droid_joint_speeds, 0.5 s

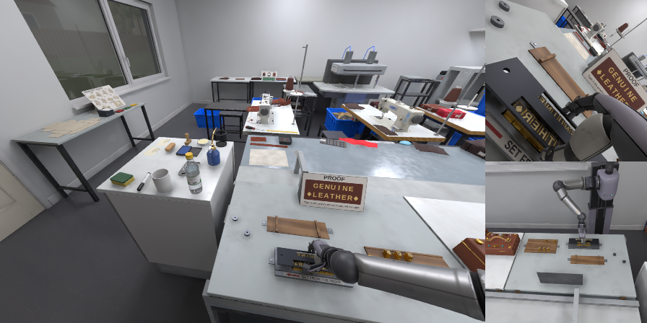R joints 132 68 14 126 -149 -42 95, 437 -251 48, 0 4 -100, 99 -14 0, 54, tips 13 5 105, 20 72 105, 5 72 105, -8 36 47. Torso joints 810. Base. Camera 139 -3 671, 82 0 -57, 0 -100 0

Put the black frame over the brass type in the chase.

[-0.12, -0.02, 0.06, -0.04, -0.07, 0.01, 0.06, 0.51, 0.000, 0.000, 0.000, 0.000, 0.000, 0.000, 0.000, 0.000, 0.000, 0.000, 0.000, 0.000, 0.000, 0.000, 0.000, 0.000]
